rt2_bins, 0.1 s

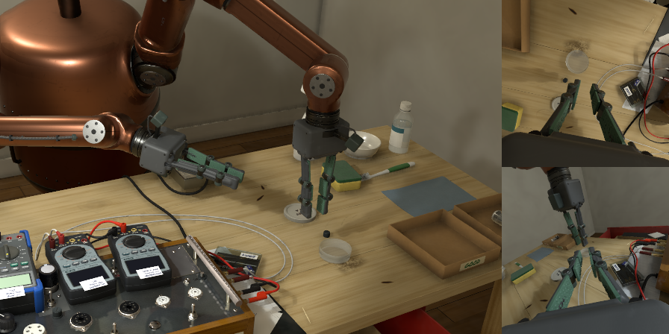R 435 516 937, 7 98 -17, 100 -7 0, 18. L 426 689 906, 1 4 -100, 69 -72 -2, 26. Camera 1719 836 1659, -86 -19 -47, -25 97 7

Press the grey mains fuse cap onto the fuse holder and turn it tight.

0 128 128 128 128 128 128 222 121 133 120 129 128 124 207
